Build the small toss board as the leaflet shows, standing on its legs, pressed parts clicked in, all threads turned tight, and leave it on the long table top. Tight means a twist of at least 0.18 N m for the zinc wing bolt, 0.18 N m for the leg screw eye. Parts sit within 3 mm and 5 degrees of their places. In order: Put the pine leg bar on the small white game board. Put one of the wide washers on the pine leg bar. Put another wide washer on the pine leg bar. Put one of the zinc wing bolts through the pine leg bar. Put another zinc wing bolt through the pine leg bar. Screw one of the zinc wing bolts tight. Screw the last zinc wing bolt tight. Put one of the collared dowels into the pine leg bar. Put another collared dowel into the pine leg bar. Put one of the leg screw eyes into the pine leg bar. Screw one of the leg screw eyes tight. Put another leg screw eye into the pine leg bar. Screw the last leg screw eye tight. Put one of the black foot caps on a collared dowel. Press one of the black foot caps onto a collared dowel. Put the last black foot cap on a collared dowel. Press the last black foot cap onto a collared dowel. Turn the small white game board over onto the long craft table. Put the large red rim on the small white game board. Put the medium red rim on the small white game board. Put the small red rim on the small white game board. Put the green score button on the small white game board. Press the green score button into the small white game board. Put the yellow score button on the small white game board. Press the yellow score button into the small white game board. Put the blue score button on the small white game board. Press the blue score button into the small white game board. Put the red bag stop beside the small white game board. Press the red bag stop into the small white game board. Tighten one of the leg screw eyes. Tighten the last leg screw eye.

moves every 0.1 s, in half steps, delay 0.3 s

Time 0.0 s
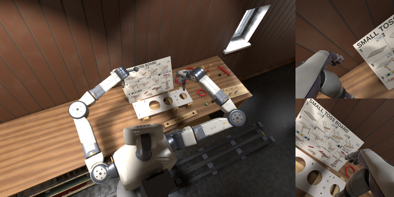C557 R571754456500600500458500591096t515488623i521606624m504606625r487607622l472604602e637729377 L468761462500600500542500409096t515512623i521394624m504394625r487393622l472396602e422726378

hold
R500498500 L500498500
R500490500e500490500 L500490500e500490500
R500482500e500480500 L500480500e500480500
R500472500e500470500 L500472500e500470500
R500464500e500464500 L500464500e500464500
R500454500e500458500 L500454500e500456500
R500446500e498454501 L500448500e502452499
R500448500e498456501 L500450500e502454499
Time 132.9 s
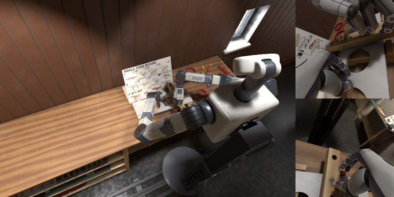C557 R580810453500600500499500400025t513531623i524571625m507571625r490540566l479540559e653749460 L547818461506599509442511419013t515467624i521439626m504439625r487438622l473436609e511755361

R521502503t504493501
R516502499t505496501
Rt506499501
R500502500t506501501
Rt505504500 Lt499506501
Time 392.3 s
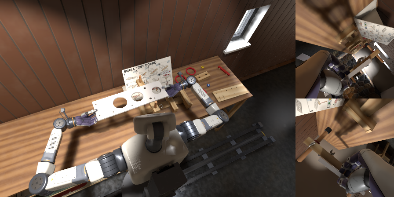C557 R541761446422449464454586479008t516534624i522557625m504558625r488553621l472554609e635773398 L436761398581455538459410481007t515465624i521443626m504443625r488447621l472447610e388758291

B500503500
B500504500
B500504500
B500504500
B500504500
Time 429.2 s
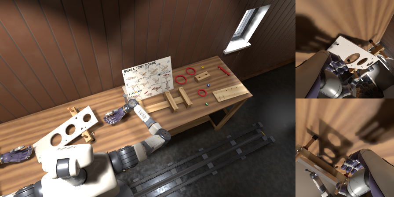C557 R443806412413479455478598497034t515522624i521571625m504571626r488572621l472574610e540786367 L321811354582454535461411475034t515477624i521428625m504429625r488429621l472426609e315780266

hold
hold
hold
hold
hold
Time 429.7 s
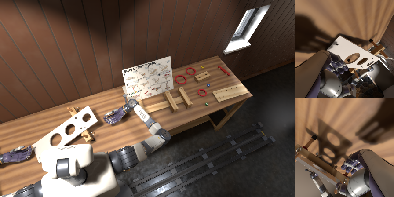C557 R443806412413479455478598497034t515522624i521571625m504571626r488572621l472574610e540786367 L321811354582454535461411475034t515477624i521428625m504429625r488429621l472426609e315780266

hold
hold
hold
hold
hold
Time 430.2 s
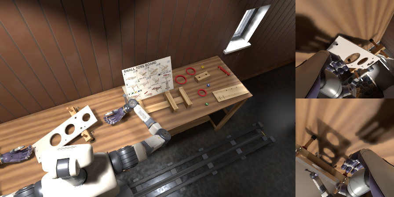C557 R443806412413479455478598497034t515522624i521571625m504571626r488572621l472574610e540786367 L321811354582454535461411475034t515477624i521428625m504429625r488429621l472426609e315780266

hold
hold
hold
hold
hold
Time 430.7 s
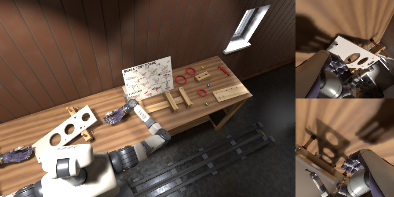C557 R443806412413479455478598497034t515522624i521571625m504571626r488572621l472574610e540786367 L321811354582454535461411475034t515477624i521428625m504429625r488429621l472426609e315780266

hold
hold
hold
hold
hold
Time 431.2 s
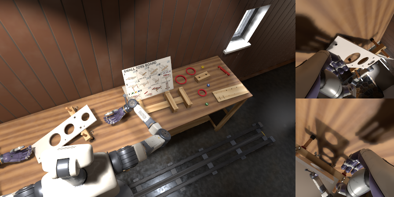C557 R443806412413479455478598497034t515522624i521571625m504571626r488572621l472574610e540786367 L321811354582454535461411475034t515477624i521428625m504429625r488429621l472426609e315780266

hold
hold
hold
hold
hold
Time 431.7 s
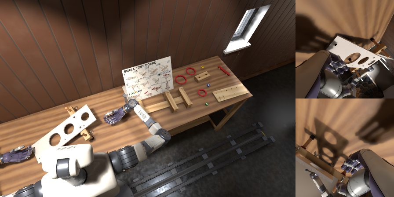C557 R443806412413479455478598497034t515522624i521571625m504571626r488572621l472574610e540786367 L321811354582454535461411475034t515477624i521428625m504429625r488429621l472426609e315780266

hold
hold
hold
hold
hold
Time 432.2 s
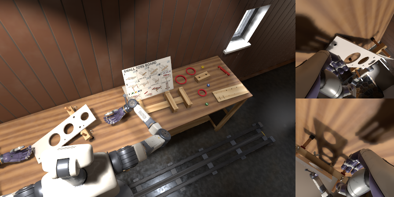C557 R443806412413479455478598497034t515522624i521571625m504571626r488572621l472574610e540786367 L321811354582454535461411475034t515477624i521428625m504429625r488429621l472426609e315780266

hold
hold
hold
hold
hold
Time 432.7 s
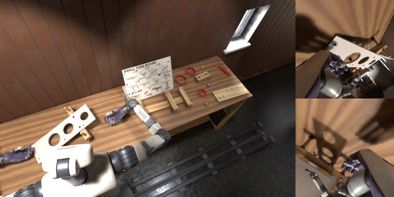C557 R443806412413479455478598497034t515522624i521571625m504571626r488572621l472574610e540786367 L321811354582454535461411475034t515477624i521428625m504429625r488429621l472426609e315780266

hold
hold
hold
hold
hold
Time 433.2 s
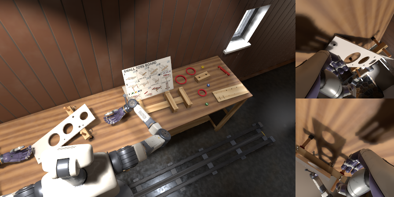C557 R443806412413479455478598497034t515522624i521571625m504571626r488572621l472574610e540786367 L321811354582454535461411475034t515477624i521428625m504429625r488429621l472426609e315780266

hold
hold
hold
hold
hold
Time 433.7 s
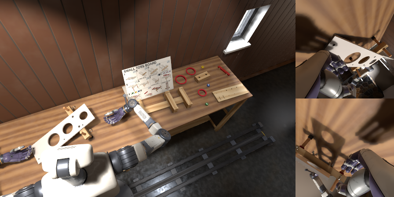C557 R443806412413479455478598497034t515522624i521571625m504571626r488572621l472574610e540786367 L321811354582454535461411475034t515477624i521428625m504429625r488429621l472426609e315780266

hold
hold
hold
hold
hold
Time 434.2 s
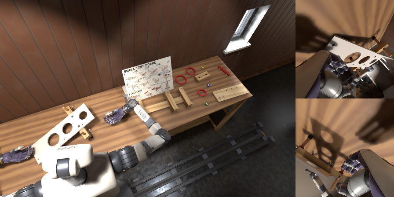C557 R443806412413479455478598497034t515522624i521571625m504571626r488572621l472574610e540786367 L321811354582454535461411475034t515477624i521428625m504429625r488429621l472426609e315780266

hold
hold
hold
hold
hold
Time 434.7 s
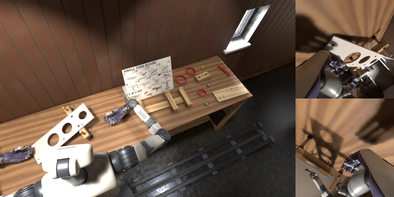C557 R443806412413479455478598497034t515522624i521571625m504571626r488572621l472574610e540786367 L321811354582454535461411475034t515477624i521428625m504429625r488429621l472426609e315780266

hold
hold
hold
hold
hold
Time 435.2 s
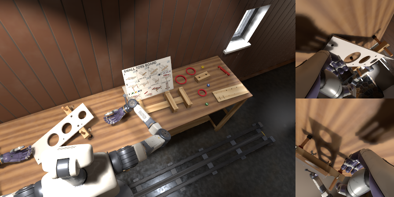C557 R443806412413479455478598497034t515522624i521571625m504571626r488572621l472574610e540786367 L321811354582454535461411475034t515477624i521428625m504429625r488429621l472426609e315780266

hold
hold
hold
hold
hold
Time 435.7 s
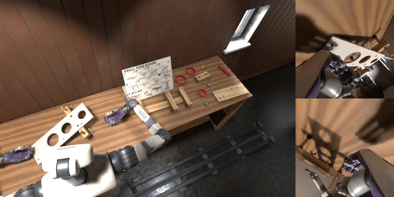C557 R443806412413479455478598497034t515522624i521571625m504571626r488572621l472574610e540786367 L321811354582454535461411475034t515477624i521428625m504429625r488429621l472426609e315780266

hold
hold
hold
hold
hold
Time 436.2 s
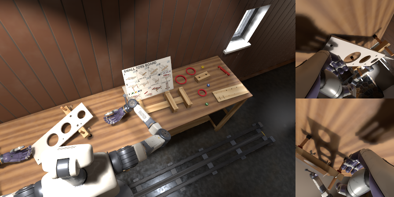C557 R443806412413479455478598497034t515522624i521571625m504571626r488572621l472574610e540786367 L321811354582454535461411475034t515477624i521428625m504429625r488429621l472426609e315780266

hold
hold
hold
hold
hold
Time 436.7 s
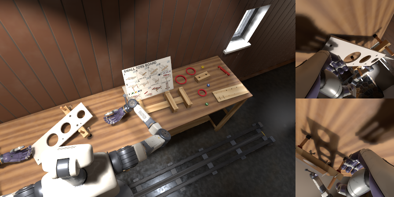C557 R443806412413479455478598497034t515522624i521571625m504571626r488572621l472574610e540786367 L321811354582454535461411475034t515477624i521428625m504429625r488429621l472426609e315780266

hold
hold
R500482500 L500482500
R500460500 L500458500
R500430500 L500424500
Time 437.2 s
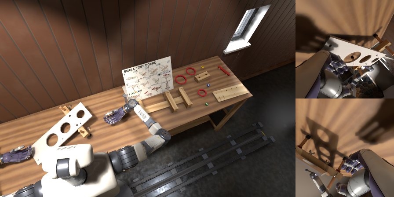C557 R443806412413479455478598497034t515522624i521571625m504571626r488572621l472574610e540786367 L321811354582454535461411475034t515477624i521428625m504429625r488429621l472426609e315780266

R499406498 L502402499
R500390500 L500396500508500504500
R499390498 L500410500518500509500t500495500i500506500m500505500r500505500l500506500
R497390499e509458525 L500444500542500523500i500510500m500510500
R498392501504498502500 L500476500566500535500t500495500i500505500m500506500r500505500l501506500
